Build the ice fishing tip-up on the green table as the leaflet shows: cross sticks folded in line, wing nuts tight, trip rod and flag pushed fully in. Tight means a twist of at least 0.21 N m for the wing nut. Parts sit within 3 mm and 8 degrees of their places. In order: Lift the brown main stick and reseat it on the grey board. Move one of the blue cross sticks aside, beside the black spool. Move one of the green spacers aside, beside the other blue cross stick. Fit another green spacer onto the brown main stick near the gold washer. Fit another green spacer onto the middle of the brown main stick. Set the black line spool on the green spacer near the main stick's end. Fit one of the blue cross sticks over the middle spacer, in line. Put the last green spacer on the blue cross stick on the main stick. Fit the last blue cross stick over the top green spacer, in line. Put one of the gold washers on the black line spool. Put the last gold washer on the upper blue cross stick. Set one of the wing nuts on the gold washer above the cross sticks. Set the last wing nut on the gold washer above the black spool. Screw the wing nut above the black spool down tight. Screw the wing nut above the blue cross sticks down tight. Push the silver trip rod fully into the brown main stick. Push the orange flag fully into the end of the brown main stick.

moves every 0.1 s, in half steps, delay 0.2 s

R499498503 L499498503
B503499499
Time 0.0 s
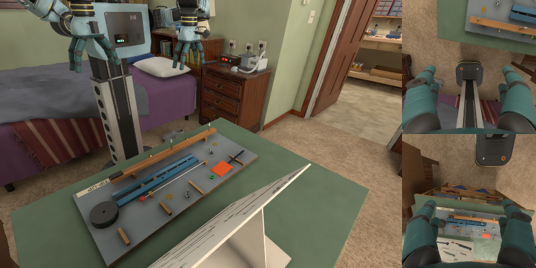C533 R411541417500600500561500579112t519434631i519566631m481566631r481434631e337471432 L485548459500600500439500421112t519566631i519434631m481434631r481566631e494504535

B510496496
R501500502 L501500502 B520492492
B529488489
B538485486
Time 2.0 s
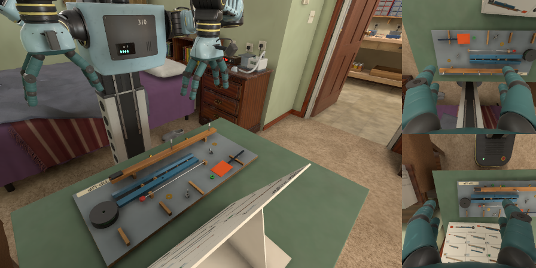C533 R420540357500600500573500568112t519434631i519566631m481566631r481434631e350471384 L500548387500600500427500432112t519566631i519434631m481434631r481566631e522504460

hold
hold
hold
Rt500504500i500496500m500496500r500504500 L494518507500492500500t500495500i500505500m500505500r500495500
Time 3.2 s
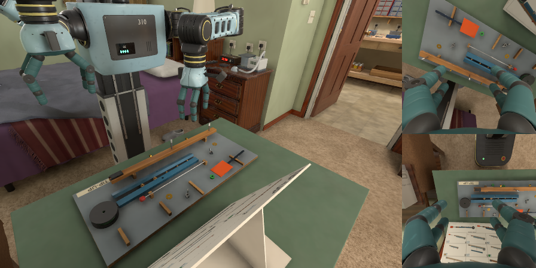C533 R420541357500600500573500568075t519456631i519546631m481546631r481454631e350471384 L491569390500600500470500405074t519544631i519454631m481454631r481546631e523511460

Rt500512500i500489500m500489500r500511500 L433604527500394500500t500488500i500511500m500511500r500489500
Rt500512500i500488500m500488500r500512500 L433604527498398501500t500489500i500512500m500512500r500488500
Rt500505500i500488500m500488500r500512500 L439602525498404501500t500494500i500507500m500507500r500490500
Rt500505500i500494500m500494500r500506500 L451590523499424503500t500497500i500506500m500506500r500494500
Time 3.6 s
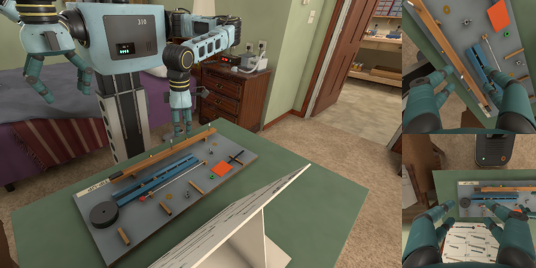C533 R420541357500600500573500568047t519470631i519534631m481534631r481466631e350471384 L480587394501600500529500404048t519530631i519466632m481466632r481534632e521518458

Ri500495500m500495500r500505500 L466572517499446503500t500497499i500504499m500504499r500496499
Rt500507499i500492498m500492498r500508498 L482544509498470501500t500492498i500511497m500511497r500490497
Rt500501499i500498499m500498499r500502499 Lt500499500i500502500m500502500r500499500
Rt500499500i500499500m500499500r500501500 L497506503
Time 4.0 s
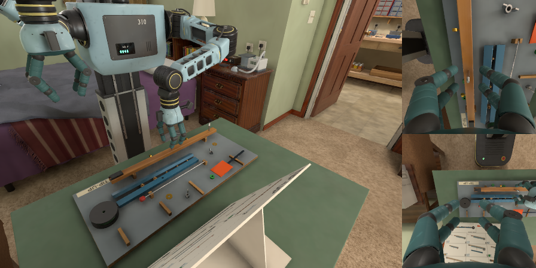C533 R420541357500600500573500568032t519477631i519525631m481525631r481475631e350471384 L472601397500600500565500424035t519525631i519474631m481474631r481526631e518527455

Lt500504501i500497501m500497501
hold
hold
hold
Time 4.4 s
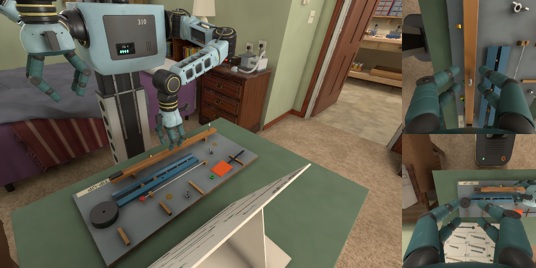C533 R420541357500600500573500568030t519477631i519523631m481523631r481477631e350471384 L471603397500600500568499427033t519525631i519475631m481475631r481525631e518528455

hold
R500498506 L501498504
hold
L501498504
L501498504
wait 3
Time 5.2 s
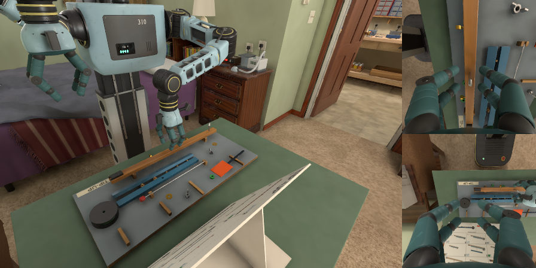C533 R421541357500600500573500568030t519477631i519523631m481523631r481477631e350471384 L471603398500600500568499427033t519525631i519475631m481475631r481525631e518528455

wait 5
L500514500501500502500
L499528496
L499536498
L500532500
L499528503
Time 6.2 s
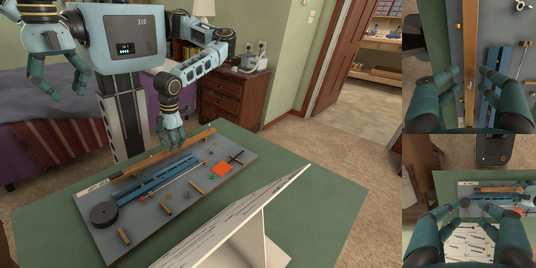C533 R421541357500600500573500568030t519477631i519523631m481523631r481477631e350471384 L471606397500600500568500427034t519525631i519475631m481475631r481525631e517529455

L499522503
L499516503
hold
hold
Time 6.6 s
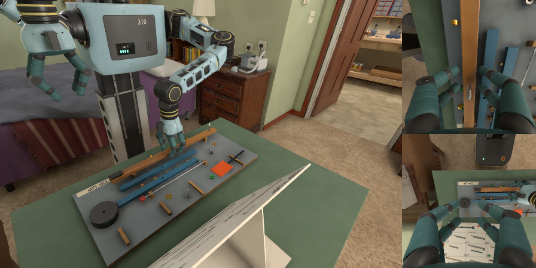C533 R421541357500600500573500568030t519477631i519523631m481523631r481477631e350471384 L471610397500600500568500427034t519525631i519475631m481475631r481525631e516532454

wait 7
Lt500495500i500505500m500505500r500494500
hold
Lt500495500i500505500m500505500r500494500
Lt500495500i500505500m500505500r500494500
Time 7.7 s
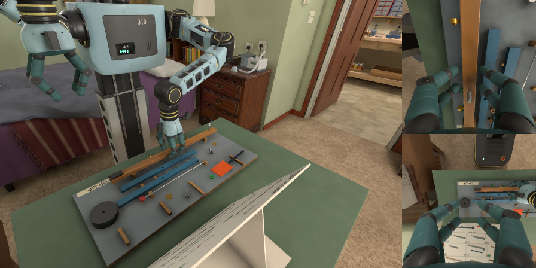C533 R421541357500600500573500568030t519477631i519523631m481523631r481477631e350471384 L471611397500600500568500427032t519524631i519476631m481476631r481524631e516532454

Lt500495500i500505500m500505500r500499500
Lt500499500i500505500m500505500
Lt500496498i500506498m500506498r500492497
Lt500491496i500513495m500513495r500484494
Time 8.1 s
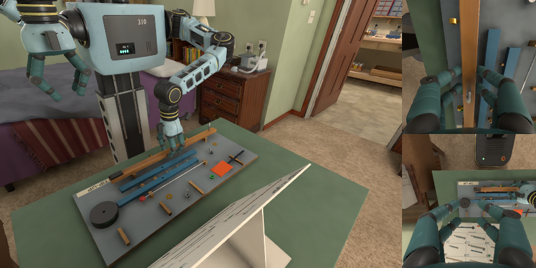C533 R421541357500600500573500568030t519477631i519523631m481523631r481477631e350471384 L471611397500600500568500427021t519519632i519481632m481482632r481520632e516532454

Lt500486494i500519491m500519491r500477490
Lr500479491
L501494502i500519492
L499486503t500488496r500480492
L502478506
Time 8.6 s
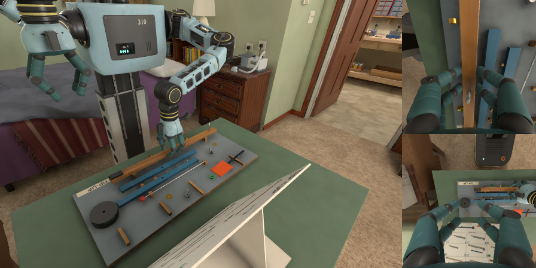C533 R421541357500600500573500568030t519477631i519523631m481523631r481477631e350471384 L471611397499600500568500427018t519517630i519483631m481483631r481517631e516532454

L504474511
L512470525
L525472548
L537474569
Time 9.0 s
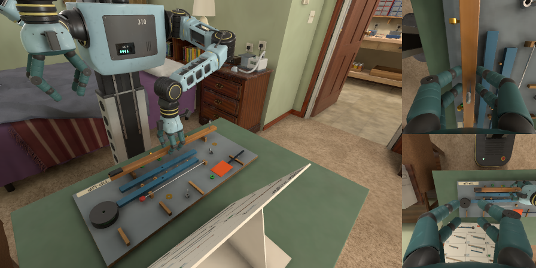C533 R420541357500600500573500568030t519477631i519523631m481523631r481477631e350471384 L471608398500600500568500427018t519517630i519483631m481483631r481517631e517531455

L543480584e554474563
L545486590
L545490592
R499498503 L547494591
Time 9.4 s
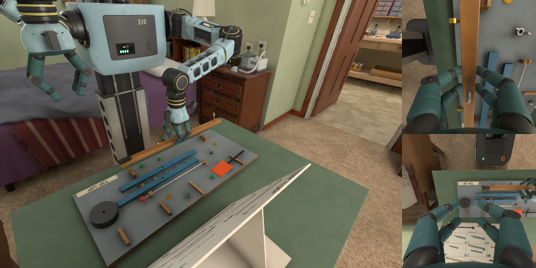C533 R421541357500600500573500568030t519477631i519523631m481523631r481477631e350471384 L477604408500600499568500426018t519517630i519483631m481483631r481517631e524528463

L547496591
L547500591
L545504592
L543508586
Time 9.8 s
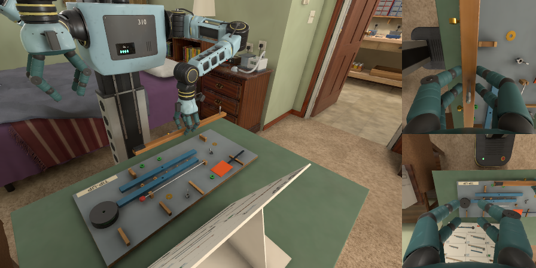C533 R421541357500600500573500568030t519477631i519523631m481523631r481477631e350471384 L485603423500600499568500427018t519517630i519483631m481483631r481517631e532525476

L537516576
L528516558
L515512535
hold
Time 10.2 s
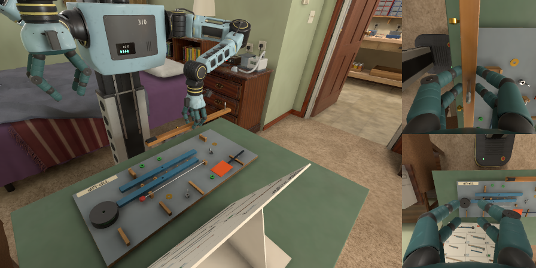C533 R421541357500600500573500568030t519477631i519523631m481523631r481477631e350471384 L492605436499600499568500427018t519517630i519483631m481483631r481517631e537524491

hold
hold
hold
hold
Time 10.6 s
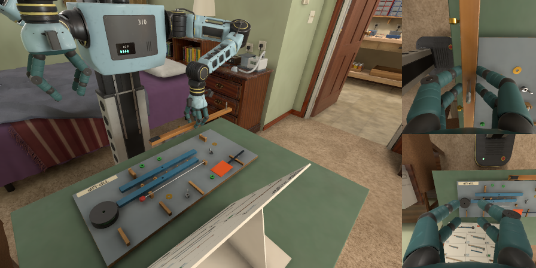C533 R421541357500600500573500568030t519477631i519523631m481523631r481477631e350471384 L493606439499600500568500427018t519517630i519483631m481483631r481517631e537524496

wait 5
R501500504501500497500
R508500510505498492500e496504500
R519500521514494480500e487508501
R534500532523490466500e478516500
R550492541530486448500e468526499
